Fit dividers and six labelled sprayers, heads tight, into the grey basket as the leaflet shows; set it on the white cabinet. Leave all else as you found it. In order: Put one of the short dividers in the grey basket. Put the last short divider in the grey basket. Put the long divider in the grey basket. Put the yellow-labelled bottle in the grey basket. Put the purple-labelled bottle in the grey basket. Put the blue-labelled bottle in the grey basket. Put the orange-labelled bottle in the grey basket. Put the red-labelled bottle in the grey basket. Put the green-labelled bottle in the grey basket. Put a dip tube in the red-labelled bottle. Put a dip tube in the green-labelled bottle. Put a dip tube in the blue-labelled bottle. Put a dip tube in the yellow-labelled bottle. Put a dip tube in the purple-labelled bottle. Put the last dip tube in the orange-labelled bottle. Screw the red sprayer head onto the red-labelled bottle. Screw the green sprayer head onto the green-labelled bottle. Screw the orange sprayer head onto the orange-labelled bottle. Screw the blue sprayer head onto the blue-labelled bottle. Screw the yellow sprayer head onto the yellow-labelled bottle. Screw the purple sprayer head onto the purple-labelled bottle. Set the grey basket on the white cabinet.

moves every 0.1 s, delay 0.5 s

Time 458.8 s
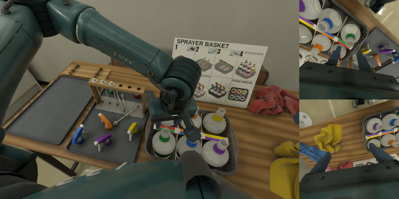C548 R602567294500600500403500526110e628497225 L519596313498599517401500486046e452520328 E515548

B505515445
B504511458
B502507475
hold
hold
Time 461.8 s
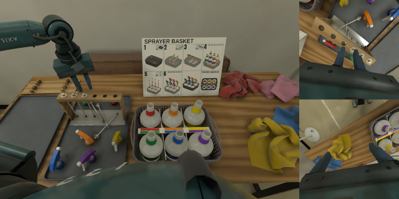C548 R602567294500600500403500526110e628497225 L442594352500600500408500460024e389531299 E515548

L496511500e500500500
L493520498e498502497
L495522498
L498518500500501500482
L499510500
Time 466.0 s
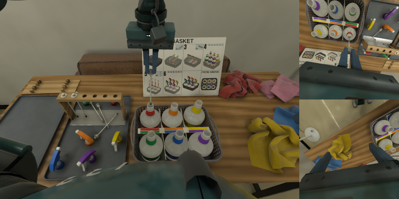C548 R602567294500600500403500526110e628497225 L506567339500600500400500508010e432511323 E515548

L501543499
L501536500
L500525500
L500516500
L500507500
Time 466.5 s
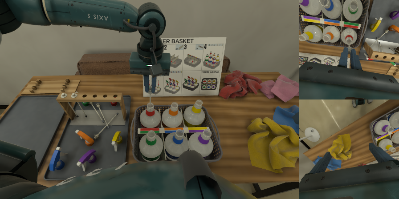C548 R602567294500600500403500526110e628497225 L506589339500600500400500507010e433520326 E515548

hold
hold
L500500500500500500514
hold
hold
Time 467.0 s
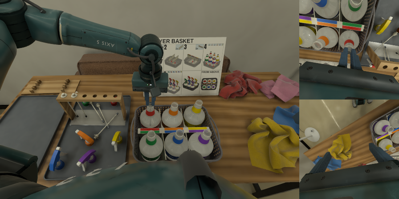C548 R602567294500600500403500526110e628497225 L506602339501600500400501507010e434526328 E515548

L500500500
L499495500
L498485500
L490479502500498500500
L474480505500493500500
L458485508500488500500
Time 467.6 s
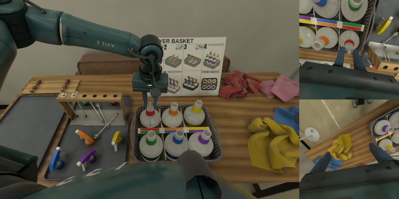C548 R602567294500600500403500526110e628497225 L506602339501600500400501507024e434526328 E515548

L447490509499483501500e456495481
L443494510499480501500e454497477
L442496510500480501500
L442499510500480501500
L442501510500480501500
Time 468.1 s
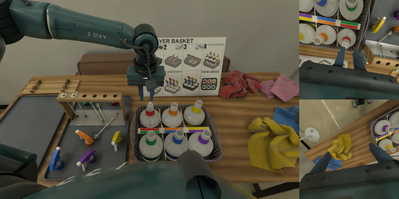C548 R602567294500600500403500526110e628497225 L498594340501600500400501500024e423523324 E515548

L441501510500482501500
L442501510500487500500
L443502510500493500500e474509471
L444503510500497501500
L452503508
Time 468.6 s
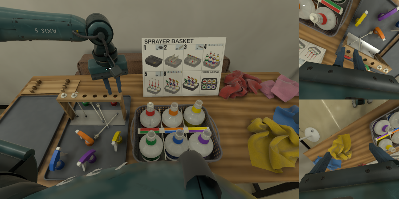C548 R602567294500600500403500526110e628497225 L467591346500600500407500464024e399525309 E515548

L465504506
L479503504
hold
L499500501
hold
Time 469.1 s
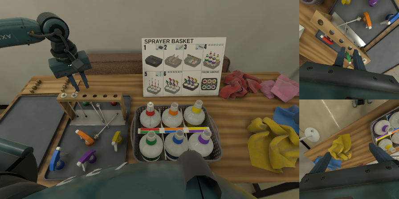C548 R602567294500600500403500526110e628497225 L436592351500600500414500449024e386531294 E515548

hold
hold
hold
L501500499
hold
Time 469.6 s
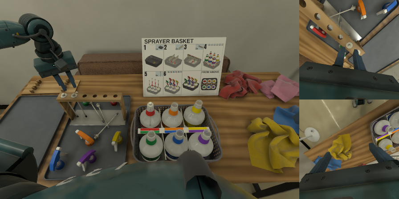C548 R602567294500600500403500526110e628497225 L429593353499600500414499449024e384532292 E515548

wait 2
L500512500
L499523500
L499525499
L500519500500500500483
L500511500
hold
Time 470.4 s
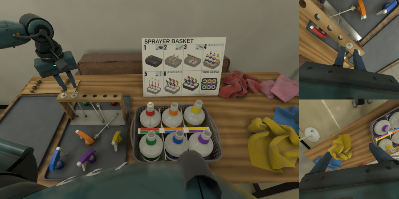C548 R602567294500600500403500526110e628497225 L429593352499600500414499449024e384532292 E515548

hold
hold
hold
L500498500
L500488500
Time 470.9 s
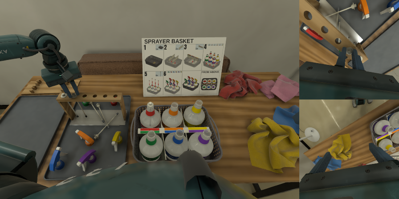C548 R602567294500600500403500526110e628497225 L429603352499600499414499449013e385534293 E515548

L500475500
L501462500
L501453500e500489498
L500445500e501486499
L500442501
L500447501500501500500
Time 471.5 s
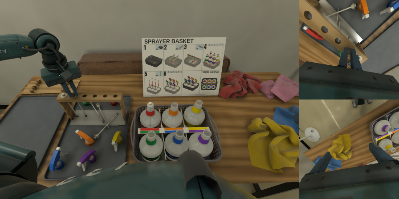C548 R602567294500600500403500526110e628497225 L429600352499600500414499449010e384533292 E515548

L501456500
L507469496500502500500
L516482491500504500500
L531492483500509500500
L545498476500514500500e509488509
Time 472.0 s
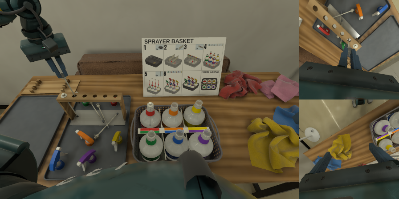C548 R602567294500600500403500526110e628497225 L429572352499600500414500449010e385527292 E515548

L552500472499517500500
L554499470499518500500
L555500470500518499500
L555500470500518499500
L556500470500518499500e530479522
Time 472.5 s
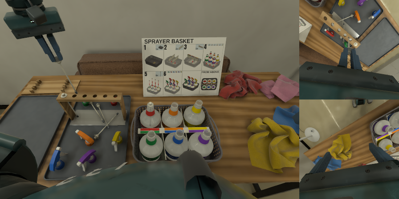C548 R602567294500600500403500526110e628497225 L439560347500600501409500458010e388522295 E515548

L555500470500518500500e535477522
L555500470499517500500e540479523
L555500470499515499500e545481523
L554500471500510499500e548481519
L551500472500505499500e549483515
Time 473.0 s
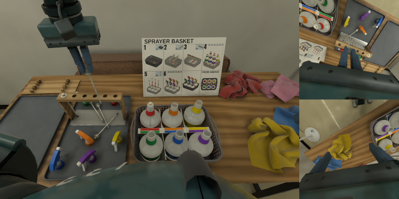C548 R602567294500600500403500526110e628497225 L468560331499600501400499491010e400513305 E515548

L541501478e541488510
L528502485e528493506
L515502493e515497503
hold
hold
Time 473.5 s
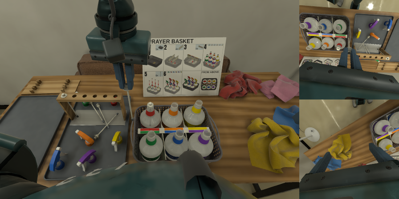C548 R602567294500600500403500526110e628497225 L497560314498600501401498516010e425502316 E515548

hold
hold
L499508498
L498517496
L498523497
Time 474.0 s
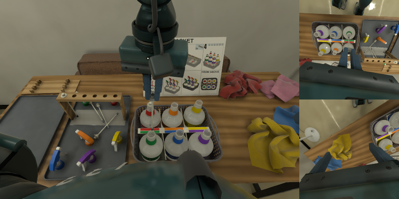C548 R602567294500600500403500526110e628497225 L507561309499600501401499517010e432500318 E515548

L499527500
L500535501e505512508
L501543500e508515509
L501547500e510518510
L500547501
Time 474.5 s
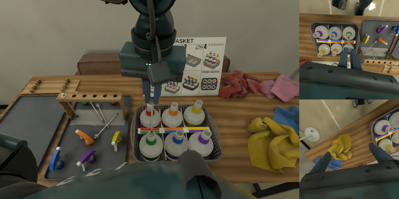C548 R602567294500600500403500526110e628497225 L506566308499600501401499517010e432503319 E515548

L500542501
L500535500
L500525500
L500515500
L500507500
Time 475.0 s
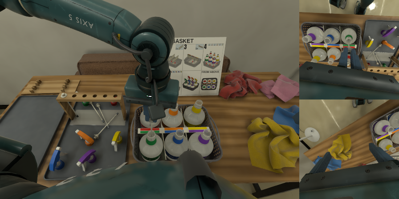C548 R602567294500600500403500526110e628497225 L507587308499600500401499517010e437512325 E515548

hold
hold
hold
L500499500500500500514
hold
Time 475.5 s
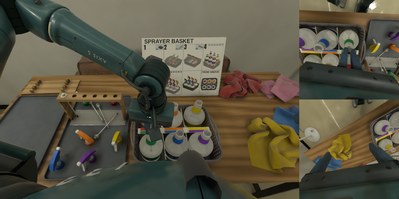C548 R602567294500600500403500526110e628497225 L507602309500600501401499517010e439519327 E515548

hold
hold
L500495501
L499486501
L489481505500496500500
L474484513500489500500e466490489
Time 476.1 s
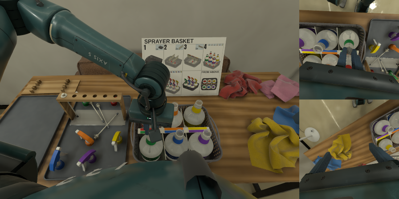C548 R602567294500600500403500526110e628497225 L507602309500600501401500517023e439519327 E515548

L460488520500480500500
L449492525499471500500
L444495527499467500500
L444498527500466500500e445509469
L444499528500470501500e451511467
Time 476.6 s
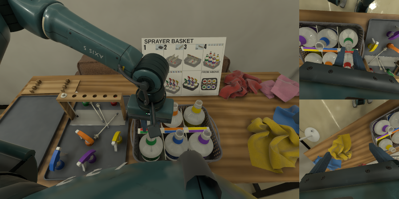C548 R602567294500600500403500526110e628498225 L503596310500600501401500512024e431515324 E515548

L443499529500475501500e455516465
L442500529500484501500e461518465
L443501529500493501500e468522468
L443501529
L442501529
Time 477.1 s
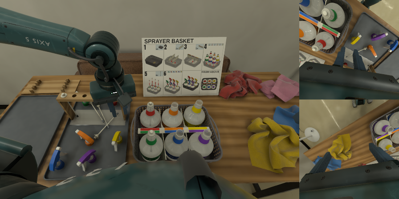C548 R603567294500600500403500526110e628497225 L478593323501600500407500463024e406518313 E515548

L443501529
L444501528
L451501525
L463502519
L478501512
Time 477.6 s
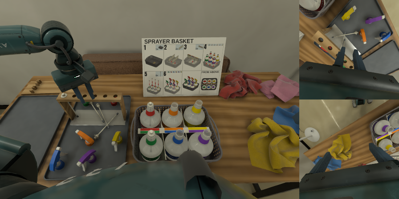C548 R602567294500600500403500526110e628497225 L444593340501600499420500441024e384530292 E515548

L491500505
hold
hold
L500512501
L499524501
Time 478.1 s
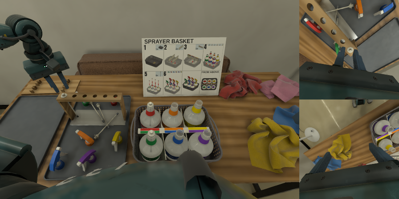C548 R602567294500600500403500526110e628497225 L419593352501600499419500441024e381534287 E515548

L499525501
L500519500501500500483
L500510500
L500503500500500500500
hold
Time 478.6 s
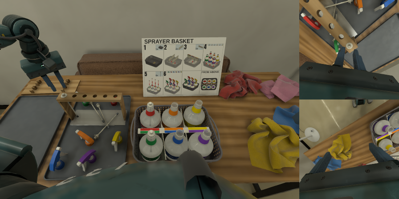C548 R602567294500600500403500526110e628497225 L418597353500600499419500441024e382534287 E515548

L500498500
L500487500
L501474500
L501461500
L500452500
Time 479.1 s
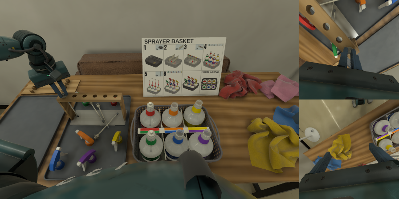C548 R602567294500600500403500526110e628497225 L418603353500600500419500441010e382535288 E515548

L500444501
L500440501
L501446500
L503457499
L509472497500501500500
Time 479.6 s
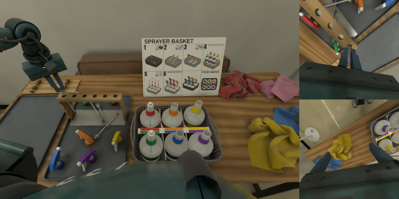C548 R602567294500600500403500526110e628497225 L418593353500600500419500441010e381534287 E515548

L520484493500503500500e504489504
L536493486500506500500
L550497481500509500500
L557500478499512500500
L559501477499513500500
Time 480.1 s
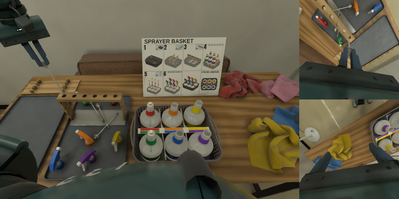C548 R602567294500600500403500526110e628497225 L418565352500600500419500441010e383529289 E515548

L560501477500513500500e520481521
L560500477500513499500
L560500477500513499500
L560500478499513499500
L560500477499513499500e540479526
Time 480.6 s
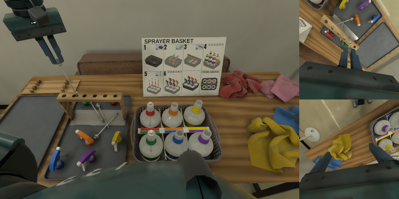C548 R602567294500600500403500526110e628497225 L439560345499600500412500452010e387523294 E515548

L560500477500513499500e545479524
L560500477500513499500e549482523
L560500477500513499500e553485521
L560500478500513499500e557486517
L560500478500512499500e559489513
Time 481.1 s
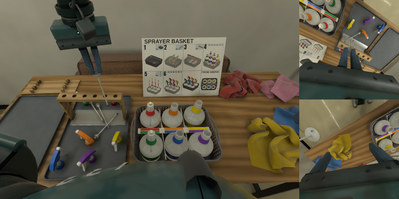C548 R602567294500600500403500526110e628497225 L471560332499600500403499475010e401514307 E515548

L560500478499510499500e560491509
L557501479500507499500
L545503483500503499500
L530505489
L515504495
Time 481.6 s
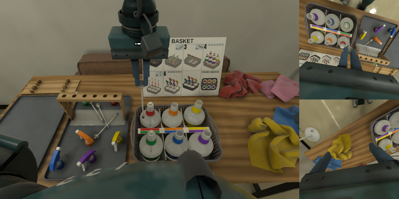C548 R602567294500600500403500526110e628497225 L507560318499600500400499502010e435502320 E515548

hold
hold
hold
hold
L500509502
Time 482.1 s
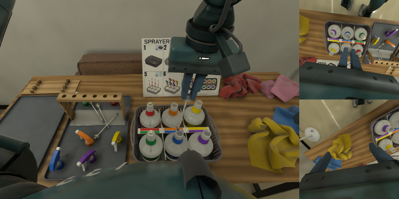C548 R602568294500600500403500526110e628497225 L530562309499600500401499510010e456501321 E515548

L499518503
L499524502
L500527501e503509504
L500535500e506513505
L500542500e507517506
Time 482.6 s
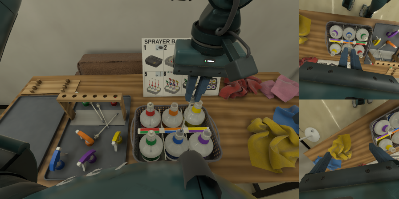C548 R602568294500600500403500526110e628497225 L530562309500600500400500510010e456502321 E515548

L500546500e508520507
L500546500e509521507
L500540499
L500533499
L500523500
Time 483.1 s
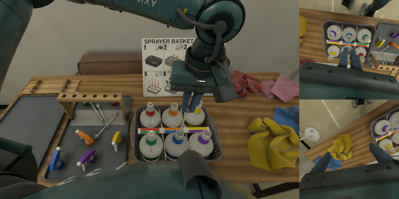C548 R602567294500600500403500526110e628498225 L530578310500600500400500510010e458509324 E515548

L500514500
L500507500
hold
hold
R510506491500502500460 L500501500500501500514
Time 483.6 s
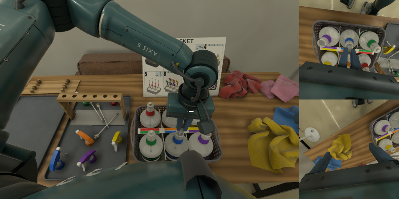C548 R602568294500600500403500526110e628497225 L530599310500600500400500510010e462518327 E515548

R520512481500505500460 L500499500
R525516475500506500460 L499490501
R525517473500506500500 L497480504501500500495
R523515475500506500500 L487482513503504501500
R522514478499506499460e503526473 L477489522505508501500
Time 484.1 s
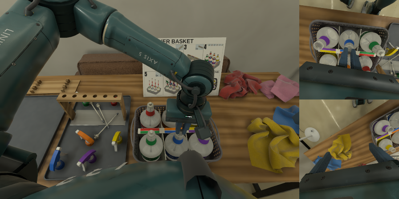C548 R603568294500600500404500526110e629499223 L530602310500600500400500510010e463520327 E515548

R522515478499506499460e493500474 L467495529507512500500e465491499
R524516475499507499460e488486473 L456500534510516499500e454492497
R522520478500508500460e489487480 L448504535512518499500
R515527488500510500460 L445507531512519499500
R503526503499510499468 L443509526509515499500
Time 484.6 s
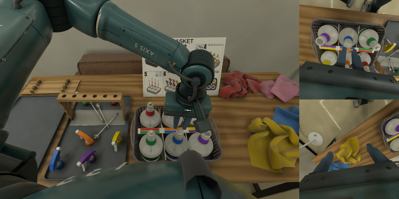C548 R615575282499600501407499536093e635516209 L528597312499600502401499513017e459516327 E515548

R489520517499507499500 L441510519505508499500
R481513526500505500500 L442512511502503500500
R478508526500504500500 L445515504e444527472
R478505524500504500500e509584530 L447519500500500500500e444536466
R476501524500505500500e500572537 L446525496e449537459
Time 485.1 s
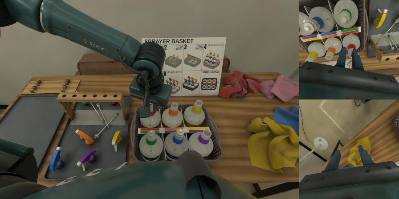C548 R626588272500600500414499551043e632515200 L501597331505598521410495543017e425515322 E515548

R472496526500504499500e497549543 L448532493e458532458
R470493524500503499500e496528543 L455542491e470529464
R472491520500503500500e496513538 L466546492e483522476
R475491516e496505532 L480541494e494516491
R481492512500502500500e497501524 L492530497500500501500e500512501
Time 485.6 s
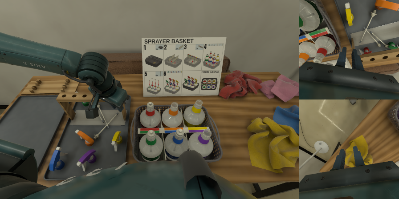C548 R615593285499600500419499559025e638551216 L470605335507597524412495548017e393530305 E515548

R490495506e499499512 L498516499
hold
R500500500
hold
L500503500
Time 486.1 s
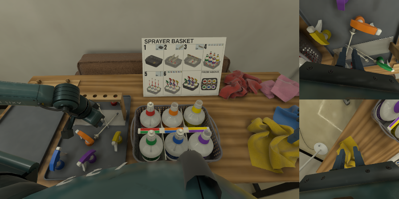C548 R601589296500600500423500563025e636559235 L452627331507597524412494548017e385542294 E515548

L499513500
L499522501499500499500
L499523503
L500520503500501500500
L501516503
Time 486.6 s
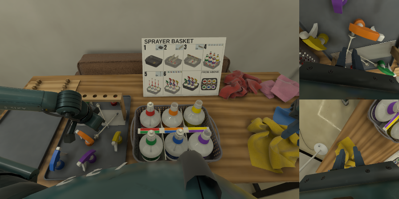C548 R599588297500600500423500564025e636559236 L452629331506597524412494548017e386542294 E515548

L501512502500500500483
L500506501
hold
hold
hold
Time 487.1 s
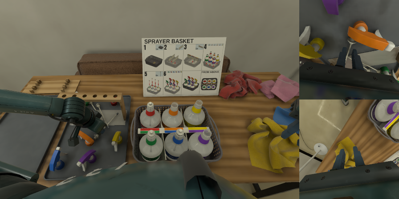C548 R599588297500600500423500564025e636559236 L452640332507597523413495548017e389546299 E515548

hold
L500497500
L500487499
L499477498
L497471496
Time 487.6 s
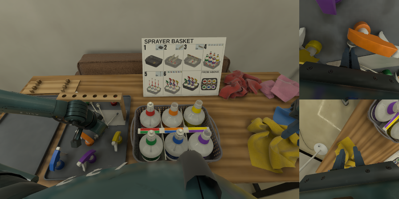C548 R599588297500600500423500564025e636559236 L452642333507597523412495548003e389546299 E515548

L496468493
L495466489497500501500
L492466485493500504500
L489466480488500507500
L486467475485500509500
L485466472483500509500
